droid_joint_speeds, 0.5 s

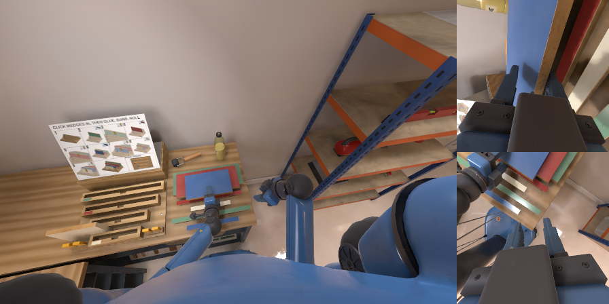R joints 9 -19 143 21 -107 -45, 346 -180 254, 30 30 -91, 71 -71 0, 36. L joints -44 -9 82 -65 -44 -5, 465 36 60, 87 4 -50, -50 -2 -87, 48. Torso joints 814. Base. Camera 103 -11 918, 58 -9 -81, -15 -99 0

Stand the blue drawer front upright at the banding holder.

[0.00, 0.00, 0.00, 0.00, 0.00, 0.00, 0.62, -0.01, -0.06, 0.21, -0.15, -0.04, 0.03, 0.91, 0.000, 0.000, 0.000, 0.000]
